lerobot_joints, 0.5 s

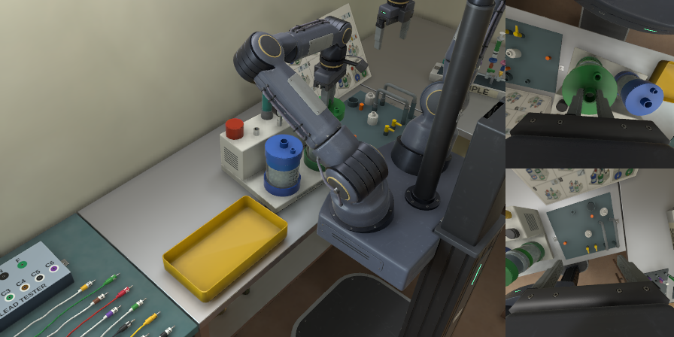R joints -9 0 -27 102 -20 73 -3, 350 -384 325, 0 0 -100, -17 -98 0, 103. L joints -7 53 61 100 -54 81 -83, 344 -67 249, 0 0 -100, -17 99 1, 24. Torso joints 580. Base. Camera -383 999 1121, 52 -54 -66, -72 -70 0
{"right_j1.pos": -9.3, "right_j2.pos": -0.4, "right_j3.pos": -27.2, "right_j4.pos": 102.3, "right_j5.pos": -20.1, "right_j6.pos": 72.7, "right_j7.pos": -2.7, "right_grip.pos": 94, "left_j1.pos": -6.7, "left_j2.pos": 53.5, "left_j3.pos": 60.5, "left_j4.pos": 100.3, "left_j5.pos": -54.5, "left_j6.pos": 80.6, "left_j7.pos": -82.9, "left_grip.pos": 21, "t1.pos": 579.8, "forward.pos": 0.0, "left.pos": 0.0, "turn_left.pos": 0.0}

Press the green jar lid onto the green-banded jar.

{"right_j1.pos": -9.3, "right_j2.pos": -0.4, "right_j3.pos": -27.2, "right_j4.pos": 102.4, "right_j5.pos": -20.1, "right_j6.pos": 72.8, "right_j7.pos": -2.7, "right_grip.pos": 94, "left_j1.pos": -6.8, "left_j2.pos": 55.8, "left_j3.pos": 57.9, "left_j4.pos": 102.2, "left_j5.pos": -57.2, "left_j6.pos": 77.0, "left_j7.pos": -81.5, "left_grip.pos": 0, "t1.pos": 579.8, "forward.pos": 0.0, "left.pos": 0.0, "turn_left.pos": 0.0}
